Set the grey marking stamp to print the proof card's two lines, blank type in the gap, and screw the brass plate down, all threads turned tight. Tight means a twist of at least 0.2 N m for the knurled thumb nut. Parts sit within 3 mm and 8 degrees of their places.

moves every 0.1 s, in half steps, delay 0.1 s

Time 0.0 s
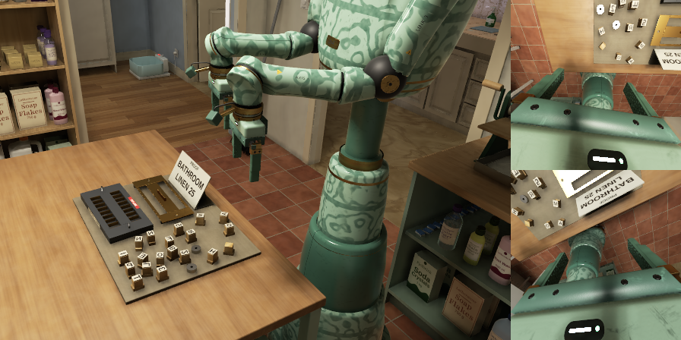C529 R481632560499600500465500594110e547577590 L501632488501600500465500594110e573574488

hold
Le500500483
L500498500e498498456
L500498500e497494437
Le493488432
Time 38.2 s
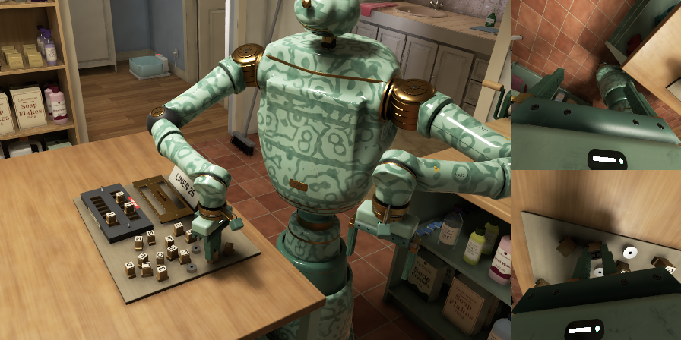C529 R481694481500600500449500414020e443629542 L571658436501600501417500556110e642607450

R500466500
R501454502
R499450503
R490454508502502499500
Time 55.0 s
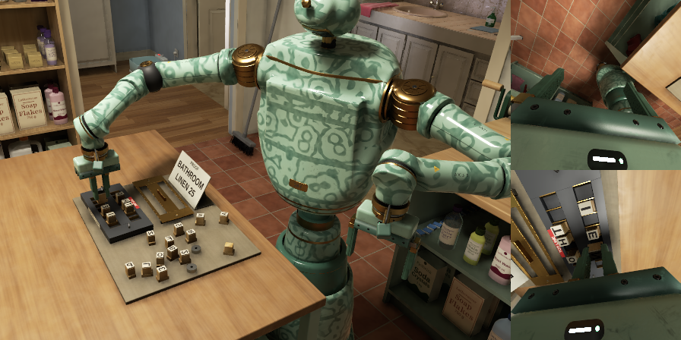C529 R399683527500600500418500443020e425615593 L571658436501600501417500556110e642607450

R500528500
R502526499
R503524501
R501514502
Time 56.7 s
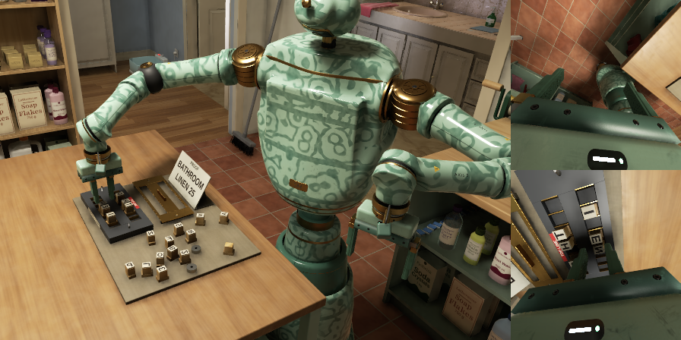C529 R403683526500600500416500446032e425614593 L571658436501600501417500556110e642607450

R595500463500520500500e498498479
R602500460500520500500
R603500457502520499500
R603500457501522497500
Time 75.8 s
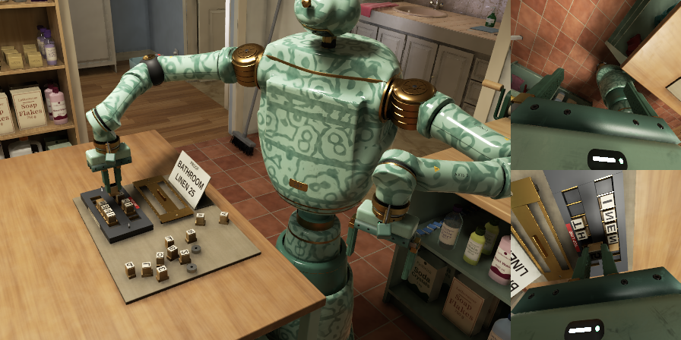C529 R401678535501600500417501444020e426610601 L571658436500600501417500556110e642607450

R429506537
R451514524e499498498
R475514512
R491506504
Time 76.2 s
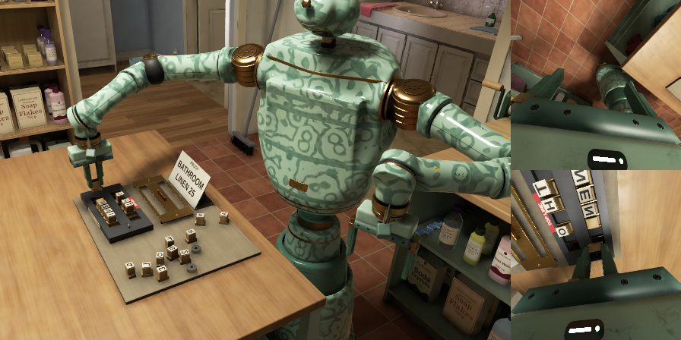C529 R389681541500600500417500444020e425610601 L571658436501600501417500556110e642608450

hold
hold
R501514502
R500528504
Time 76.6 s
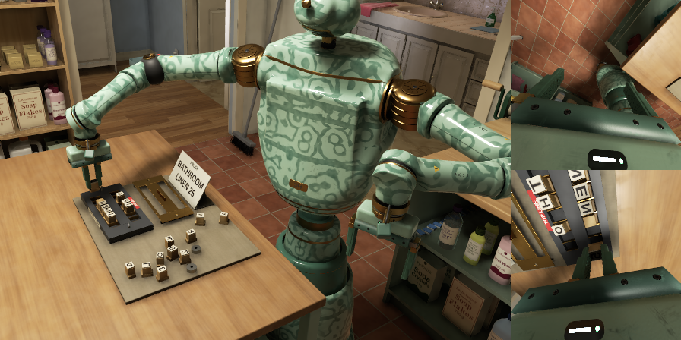C529 R389682541500600500417500444020e425610601 L571658436501600501417500556110e642608450

R499532503
R499528503
R501526502
R503522501
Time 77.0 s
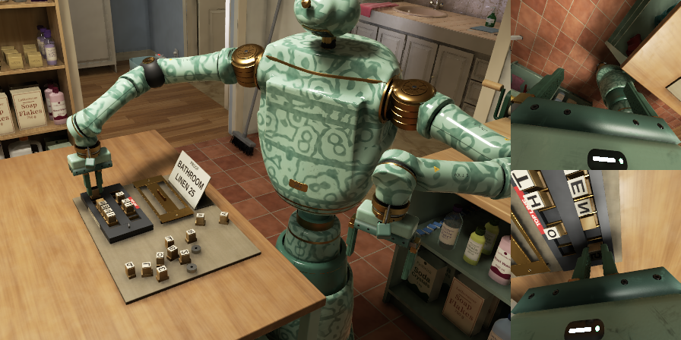C529 R389688541500600500417500444020e426613600 L571658436501600501417500556110e642608450

R503518501
R501518502499498498500
hold
hold
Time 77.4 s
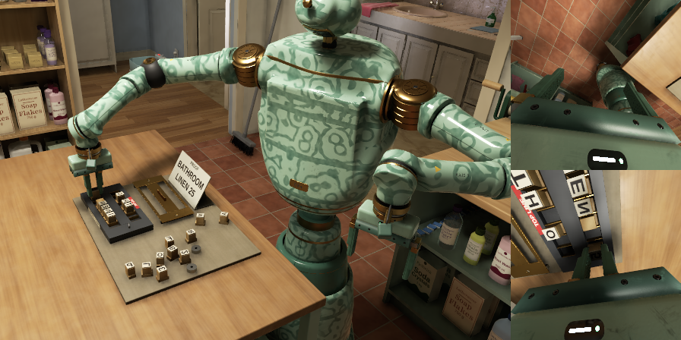C529 R389688541499600500418499443020e426613600 L571658436500600501417500556110e642608450

R501500502
R500480500
R500464500
R503458501
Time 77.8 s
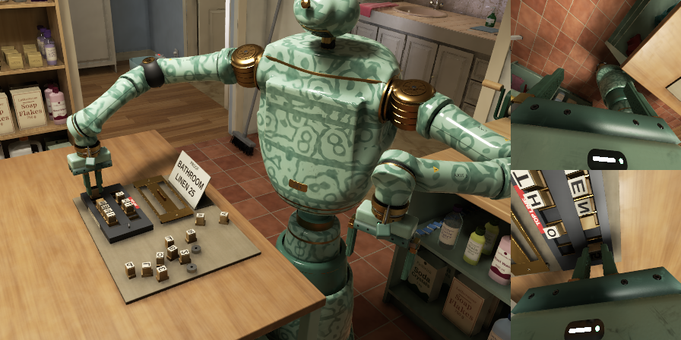C529 R389685541500600500418500443020e426611601 L571658436501600501417500556110e642608450

R503472501
hold
hold
R500498500
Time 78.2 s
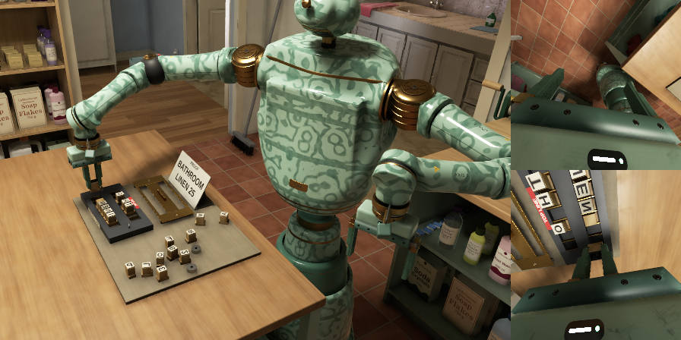C529 R389681541500600500418500443020e426610602 L571658436501600501417500556110e642608450

hold
R501500497
R503506497
R501516497
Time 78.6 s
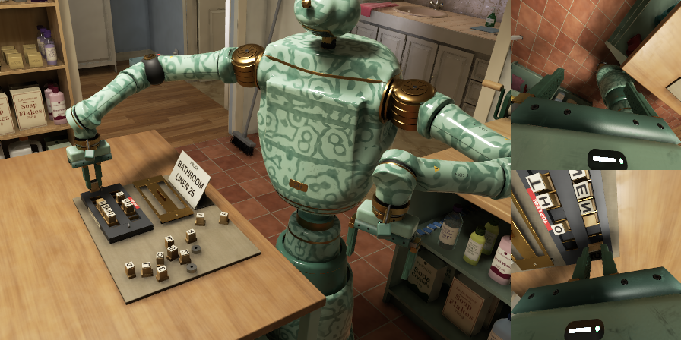C529 R389681541500600500418500443020e426610601 L571658436501600501417500556110e642608450

R502524499
R502528499
R501528502
R501526502
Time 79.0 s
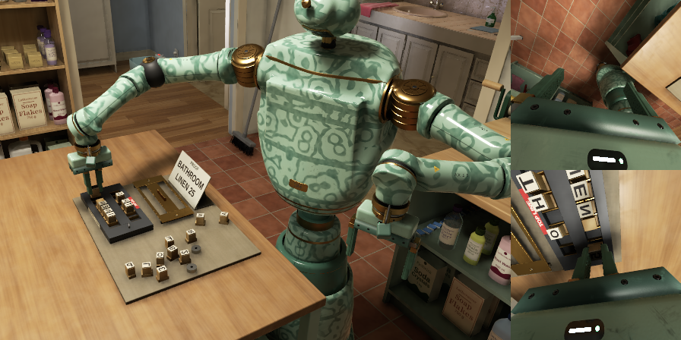C529 R389687541500600500418500443020e426612600 L571658436501600501417500556110e642608450

R500522500
R500514500
hold
hold
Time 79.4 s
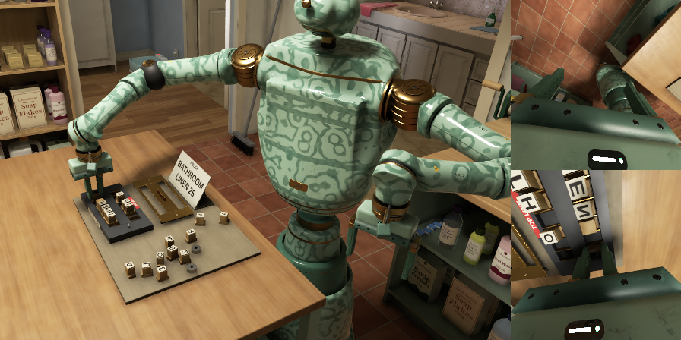C529 R389691541500600500418500443020e426614599 L571658436501600501417500556110e642608450

R501500502500500500512
hold
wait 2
R500496500
R500476500
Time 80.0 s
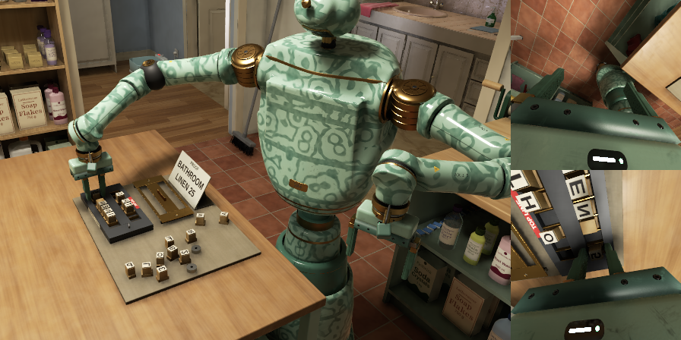C529 R389691541500600500418500443032e426614599 L571658436501600501417500556110e642608450

R502456499
R510460492500496500500
R520476479500490500500
R539490457500480500500
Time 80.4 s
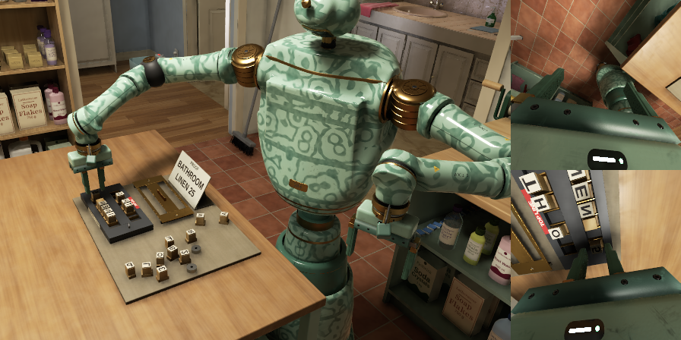C529 R391684539500600500419500441032e426612600 L571658436501600501417500556110e642608450

R555496437500470500500
R569498425500464500500e494510453
R576500420500462500500e495506448
R577500418500460500500e498512441
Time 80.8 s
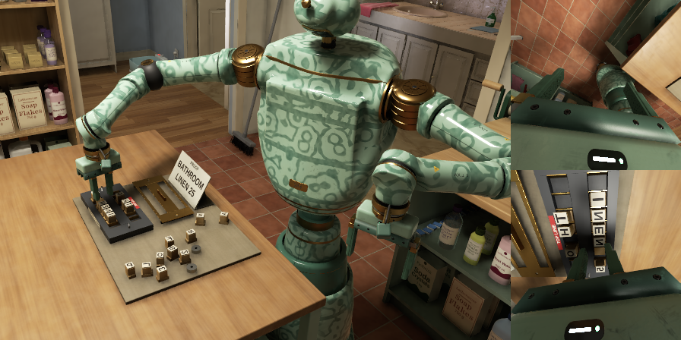C529 R403683526500600500434500425032e425613592 L571658436501600501417500556110e642607450

R578500415499458498500
R578498415499458498500
R579498417500458500500
R578498415500460500500
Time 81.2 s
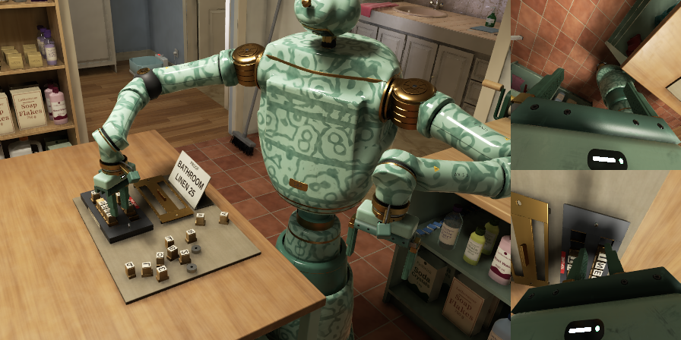C529 R419683508500600500460500408032e426617577 L571658436501600501417500556110e642607450

R577500418500460500500
R577500418500460500500
R577500418500460500500
R571498423498462501500
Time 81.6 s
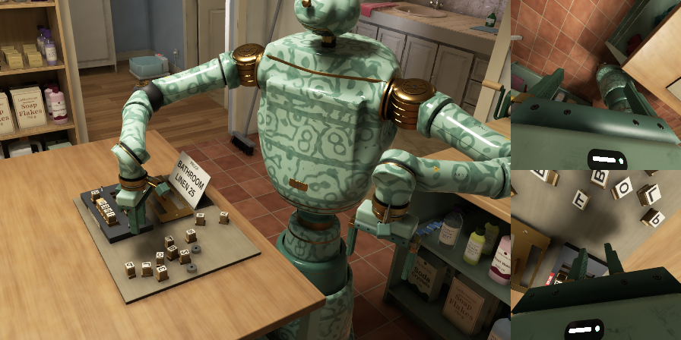C529 R436683490500600501490501401032e431620558 L571658436501600501417500556110e642607450

R565500431497466499500
R547510451497476499500
R529520471500486500500
R513516489500494500500
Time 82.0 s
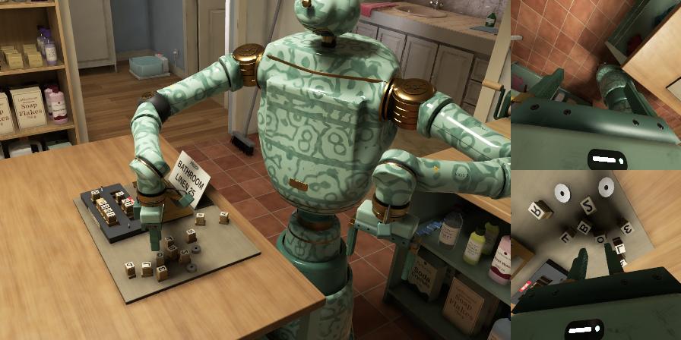C529 R448685477500600500511500401032e437623547 L571658436501600501417500556110e642607450

hold
R500498500
hold
R500500500
R501510502
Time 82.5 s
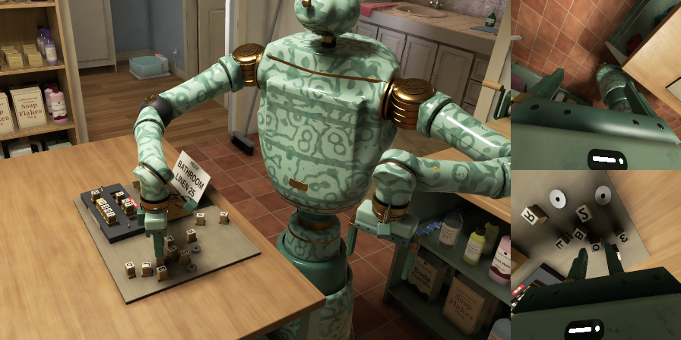C529 R449686476500600500513500401032e437623546 L571658436501600501417500556110e642607450

R501522502
R501532502
R501534502
R501522502
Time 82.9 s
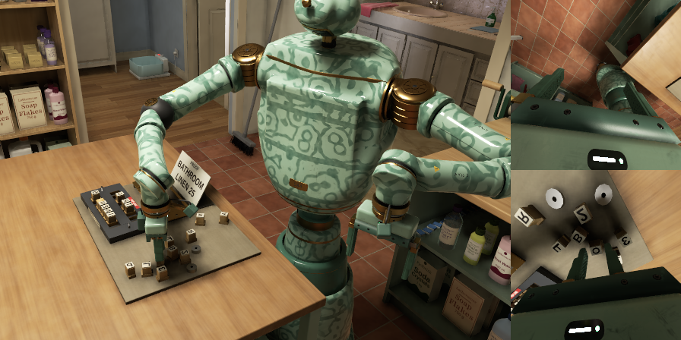C529 R449691476500600501513500401032e439627546 L571658436501600501417500556110e642607450

R500510500498500501477
hold
hold
hold
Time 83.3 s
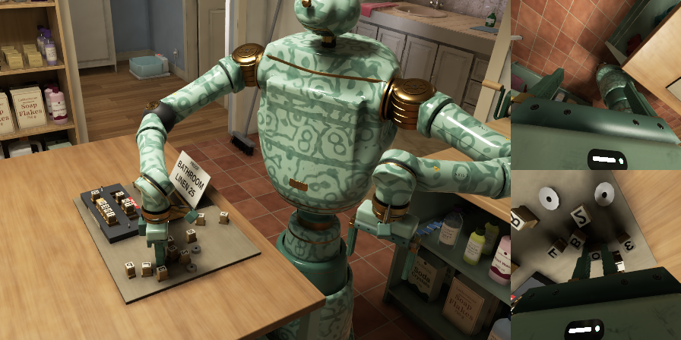C529 R449694476500600500513500401020e439627547 L571658436501600501417500556110e642607450

R501496502
R501482502
R500468500
R500456500
R499450503
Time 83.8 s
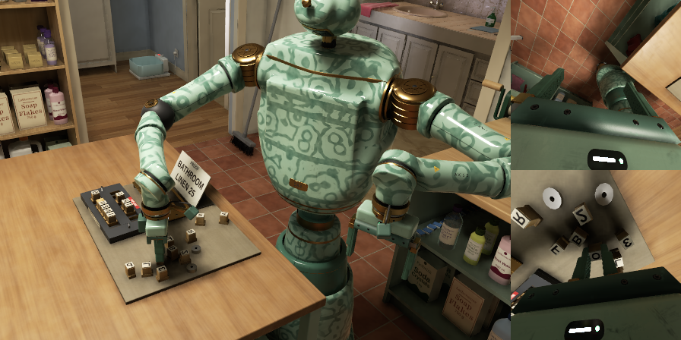C529 R449689476500600499513499401020e438625547 L571658436501600501417500556110e642607450

R493452514502504499500
R483460528502512499500
R467474552500524500500
R450484576500534500500
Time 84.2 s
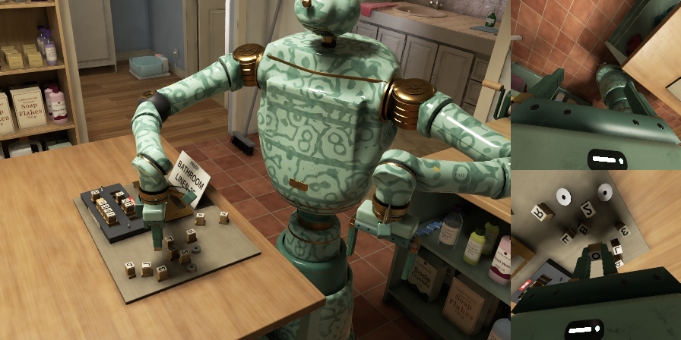C529 R446680480500600500507500400020e433620553 L571658436500600501417500556110e642607450

R440494593502542499500
R436498600502546499500
R434500606502548499500
R434500606502548499500
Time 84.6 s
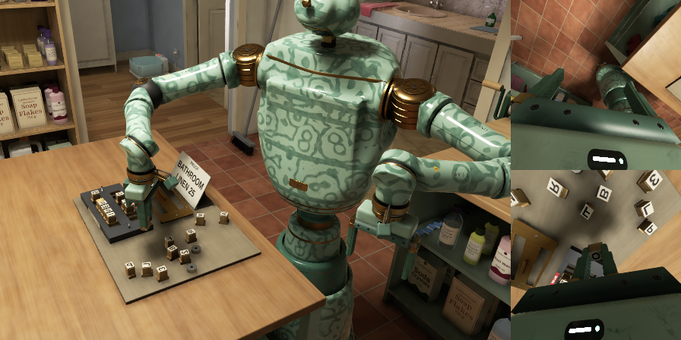C529 R434678499500600499476499403020e426616574 L571658436500600501417500556110e642607450

R434502606502548499500
R432500606500546500500
R432500606500548500500
R433498604500548500500
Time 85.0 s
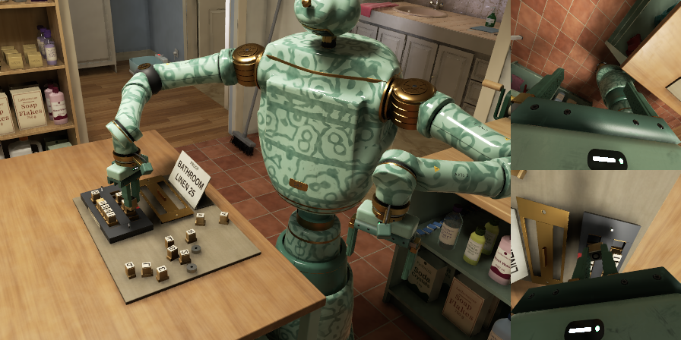C529 R419679522500600499444499417020e425612596 L571658436500600501417500556110e642607450

R439500597502544499500
R446502586502538499500
R460510561500528500500
R474514538501518502500
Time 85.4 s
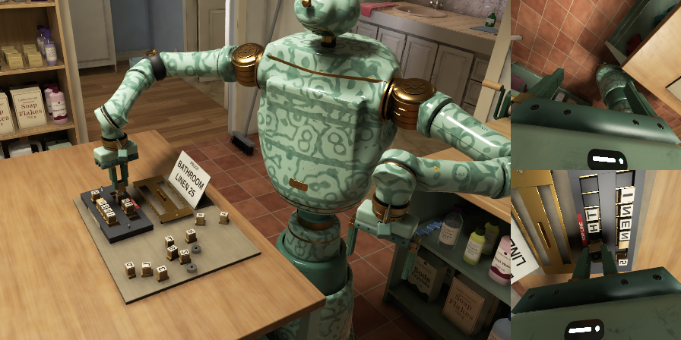C529 R407679541500600500421500439020e427607609 L571658436500600501417500556110e642607450

R488512520
R498504505500502500500
hold
hold
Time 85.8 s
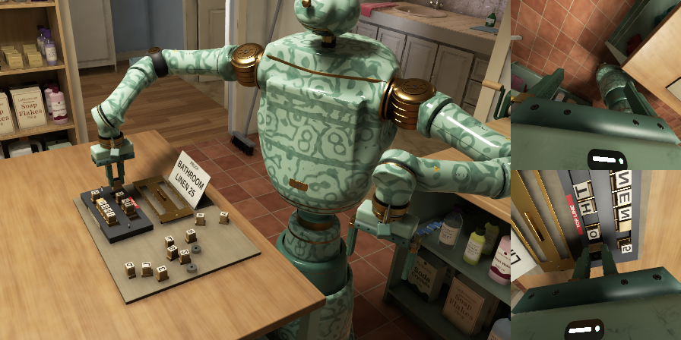C529 R405681545500600500418500443020e428607610 L571658436501600501417500556110e642607450

R502500499
R502504499
R502514499
R502524499
R502530499
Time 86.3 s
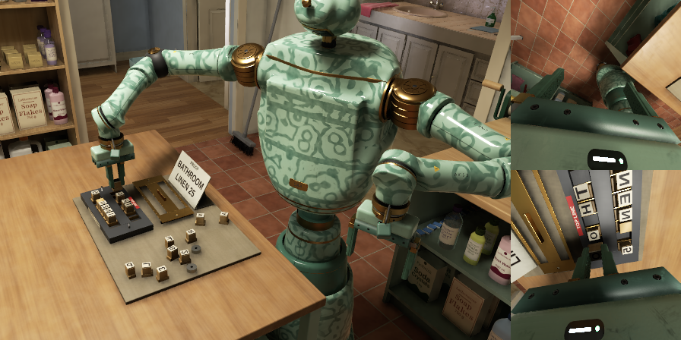C529 R405683544500600500418500443020e428608610 L571658436501600501417500556110e642607450

R501528502
R501526502
R500522500
R500514500
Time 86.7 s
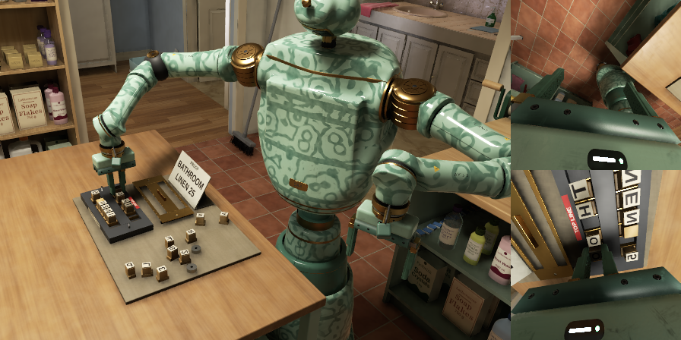C529 R405689544500600500418500443020e428610608 L571658436501600501417500556110e642607450

hold
hold
R500500500500500500512
hold
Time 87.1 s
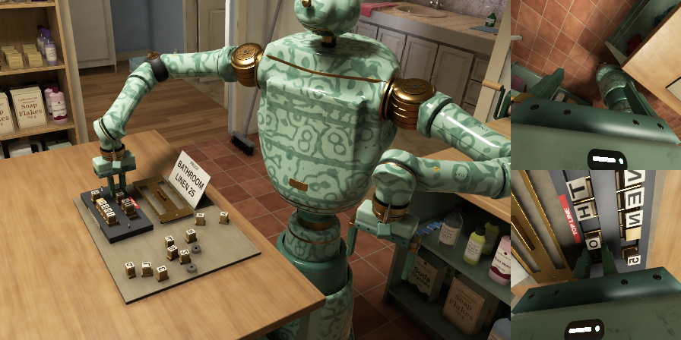C529 R405691544500600500418500443020e428610608 L571658436501600501417500556110e642607450

hold
hold
R501494502
R501474502
R502456499500498500500
